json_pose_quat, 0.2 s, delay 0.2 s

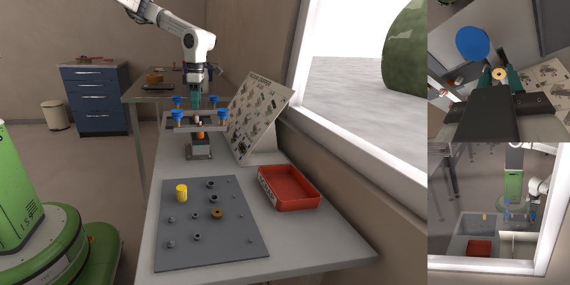R 630 126 165, 0 0 -100, 25 97 0, 36. Base. Camera 564 -649 395, 16 88 -45, 99 -16 3
{"arm": {"position": [0.630, 0.126, 0.165], "rotation": [0.001, 0.127, 0.992, 0.001], "gripper": 0.036}, "base": [0.000, 0.000, 0.000]}

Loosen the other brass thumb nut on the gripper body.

{"arm": {"rotation": [0.001, 0.126, 0.992, 0.001], "gripper": 0.000}}
